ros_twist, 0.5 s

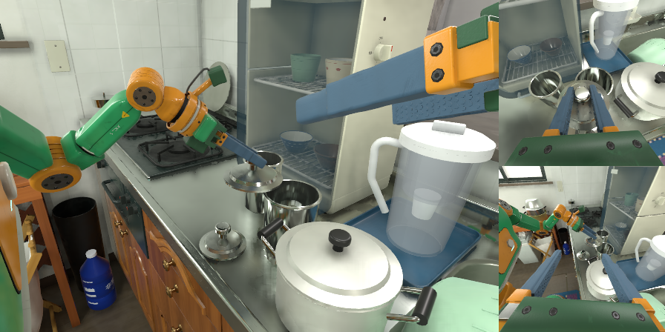R 356 -134 1211, 17 90 -40, 97 -23 -10, 80. L 489 161 1035, 77 -21 -60, -26 -97 0, 30. Camera 159 -257 1265, 55 72 -42, 80 -59 2

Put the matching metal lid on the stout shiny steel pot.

right_twist: {linear: {x: 0.003, y: -0.003, z: -0.001}, angular: {x: 0.00, y: 0.00, z: 0.00}}
right_gripper: {position: 0.080}
left_twist: {linear: {x: 0.105, y: -0.096, z: -0.019}, angular: {x: 0.05, y: 0.24, z: 0.01}}
left_gripper: {position: 0.000}
